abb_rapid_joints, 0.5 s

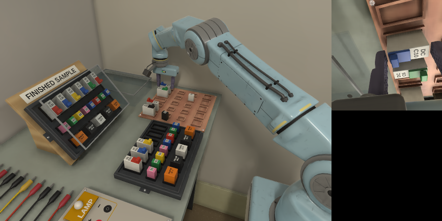R joints 34 67 -17 46 -7 82 19, 603 -443 898, 0 0 -100, -100 -2 0, 52. Torso joints 532. Base. Camera 265 350 1351, 30 -77 -57, -93 -37 1
MoveAbsJ [33.5,66.5,-16.6,46.1,-6.9,81.6,19.3], vmax, fine, tool0;
g_MoveTo 51.7;
Set_torso [532.5];
Set_base [0.0,0.0,0.0];

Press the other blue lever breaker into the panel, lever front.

MoveAbsJ [33.7,67.2,-16.5,46.5,-6.5,80.6,19.5], vmax, fine, tool0;
g_MoveTo 51.8;
